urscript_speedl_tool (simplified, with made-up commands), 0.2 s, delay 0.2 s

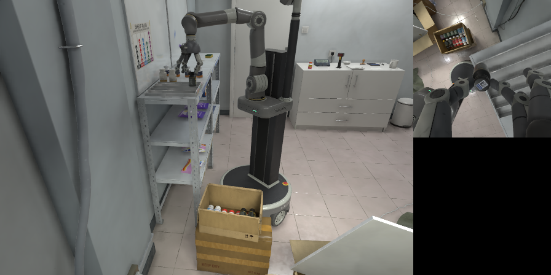R -98 335 1552, -1 99 -12, -83 6 55, 29, tips 0 -28 176, 30 96 176, 0 25 178, -30 95 176. Base. Camera 1577, -1 46 89, 100 3 0

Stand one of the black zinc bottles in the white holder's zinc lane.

speedl(in_tool([-0.022, 0.028, 0.068, -0.02, 0.11, 0.01]), a=5)
rq_move(231)
set_thumb([0.000, 0.000, 0.000])
set_index([0.000, 0.000, 0.000])
set_middle([0.000, 0.000, 0.000])
set_ring([0.000, 0.000, 0.000])
set_base([0.000, 0.000, 0.00])
